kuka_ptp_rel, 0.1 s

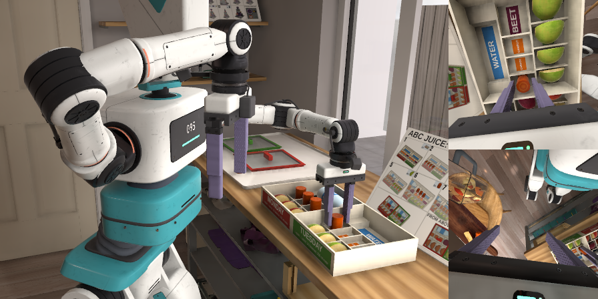R joints 146 48 -108 116 -46 98 -115, 316 -197 1098, 0 0 -100, 0 100 0, 128. L joints 79 48 -79 97 -97 94 -4, 486 248 839, 0 0 -100, -79 -62 0, 46. Torso joints 296. Base. Camera 578 -937 1394, -33 90 -29, 94 34 0

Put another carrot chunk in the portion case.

L: PTP_REL {A1 0.23, A2 0.00, A3 0.12, A4 0.04, A5 0.19, A6 0.28, A7 0.03}
